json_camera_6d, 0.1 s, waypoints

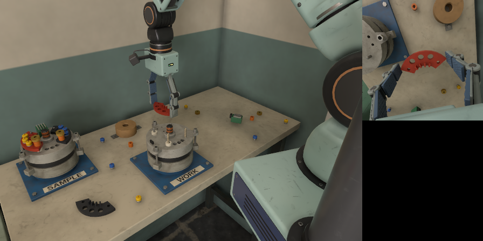R -58 -48 853, 0 85 52, -62 -41 67, 102. Base. Camera 513, 0 -86 -52
{"arm": {"position": [-0.058, -0.048, 0.853], "rotation": [-0.788, 0.321, -0.525, -0.615, -0.414, 0.671], "gripper": 0.102}, "base": [0.000, 0.000, 0.000]}

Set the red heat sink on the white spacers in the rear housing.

{"arm": {"position": [-0.058, -0.042, 0.776], "rotation": [-0.799, 0.313, -0.513, -0.601, -0.412, 0.685], "gripper": 0.093}, "base": [0.000, 0.000, 0.000]}
